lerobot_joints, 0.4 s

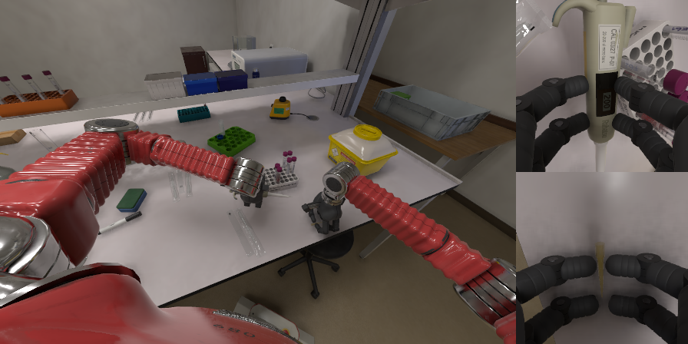R joints 57 17 -72 89 57 -95 25, 479 -34 898, 0 0 -100, 77 64 0, 6, tips 18 -11 130, 18 11 131, -18 13 130, -18 -11 131. L joints 74 49 -94 134 39 -92 -79, 442 202 996, 51 14 -85, 82 22 53, 19, tips 18 17 146, 18 -18 146, -18 -17 146, -18 17 146. Torso joints 540. Camera 93 34 1468, 65 30 -69, 42 -91 0
{"right_j1.pos": 56.8, "right_j2.pos": 17.3, "right_j3.pos": -71.7, "right_j4.pos": 89.2, "right_j5.pos": 57.3, "right_j6.pos": -95.3, "right_j7.pos": 25.5, "right_grip.pos": 5, "right_thumb_x.pos": 18.4, "right_thumb_y.pos": -11.2, "right_thumb_z.pos": 130.3, "right_index_x.pos": 18.4, "right_index_y.pos": 10.7, "right_index_z.pos": 130.7, "right_middle_x.pos": -18.4, "right_middle_y.pos": 12.5, "right_middle_z.pos": 130.1, "right_ring_x.pos": -18.4, "right_ring_y.pos": -10.9, "right_ring_z.pos": 130.8, "left_j1.pos": 74.1, "left_j2.pos": 49.5, "left_j3.pos": -93.9, "left_j4.pos": 133.9, "left_j5.pos": 38.8, "left_j6.pos": -91.9, "left_j7.pos": -78.7, "left_grip.pos": 15, "left_thumb_x.pos": 18.5, "left_thumb_y.pos": 16.7, "left_thumb_z.pos": 145.6, "left_index_x.pos": 18.4, "left_index_y.pos": -17.9, "left_index_z.pos": 145.6, "left_middle_x.pos": -18.4, "left_middle_y.pos": -17.4, "left_middle_z.pos": 145.6, "left_ring_x.pos": -18.4, "left_ring_y.pos": 16.7, "left_ring_z.pos": 145.9, "t1.pos": 539.7}

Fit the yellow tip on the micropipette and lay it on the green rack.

{"right_j1.pos": 56.8, "right_j2.pos": 17.3, "right_j3.pos": -71.7, "right_j4.pos": 89.2, "right_j5.pos": 57.3, "right_j6.pos": -95.3, "right_j7.pos": 25.5, "right_grip.pos": 0, "right_thumb_x.pos": 18.4, "right_thumb_y.pos": -5.3, "right_thumb_z.pos": 130.3, "right_index_x.pos": 18.4, "right_index_y.pos": 4.2, "right_index_z.pos": 130.7, "right_middle_x.pos": -18.4, "right_middle_y.pos": 6.1, "right_middle_z.pos": 130.2, "right_ring_x.pos": -18.4, "right_ring_y.pos": -4.4, "right_ring_z.pos": 130.8, "left_j1.pos": 74.1, "left_j2.pos": 49.4, "left_j3.pos": -93.9, "left_j4.pos": 133.9, "left_j5.pos": 38.9, "left_j6.pos": -92.0, "left_j7.pos": -78.7, "left_grip.pos": 3, "left_thumb_x.pos": 18.4, "left_thumb_y.pos": -16.8, "left_thumb_z.pos": 125.6, "left_index_x.pos": 18.4, "left_index_y.pos": 27.2, "left_index_z.pos": 114.6, "left_middle_x.pos": -18.4, "left_middle_y.pos": 27.4, "left_middle_z.pos": 114.8, "left_ring_x.pos": -18.4, "left_ring_y.pos": -28.3, "left_ring_z.pos": 113.9, "t1.pos": 539.7}
